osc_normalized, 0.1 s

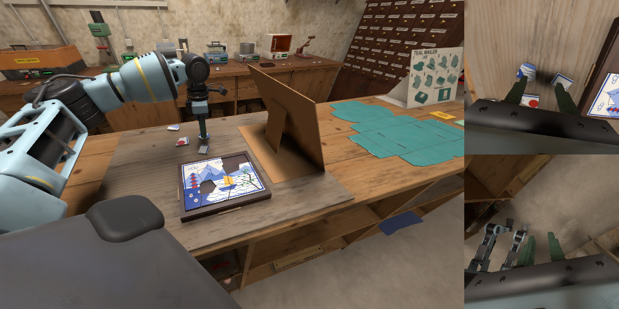R 414 -230 103, 0 0 -100, 50 -87 0, 25. L 542 446 73, 0 1 -100, -66 -75 -1, 56. Base. Head 38 41. Camera 213 52 388, 59 46 -66, 61 -79 0

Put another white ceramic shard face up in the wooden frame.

[0.000, 0.000, 0.000, 0.000, 0.000, 0.000, 0.54, 0.031, 0.053, -0.031, 0.003, 0.009, -0.139, -0.02, 0.000, 0.000, 0.000, 0.000, 0.000]
